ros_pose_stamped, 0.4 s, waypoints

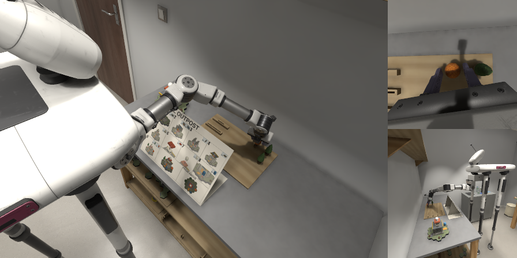R 892 -187 68, 42 10 -90, 25 -97 1, 49. Base. Camera 105 -461 931, 49 46 -74, 74 -67 7
pose: {position: {x: 0.8924, y: -0.1866, z: 0.0684}, orientation: {x: -0.967, y: -0.126, z: -0.221, w: 0.024}}
gripper: {position: 0.0486}
base: {forward: 0.0000, left: 0.0000, turn_left: 0.000}

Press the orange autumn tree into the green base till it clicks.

pose: {position: {x: 0.8940, y: -0.1863, z: 0.0607}, orientation: {x: -0.967, y: -0.124, z: -0.221, w: 0.023}}
gripper: {position: 0.0436}
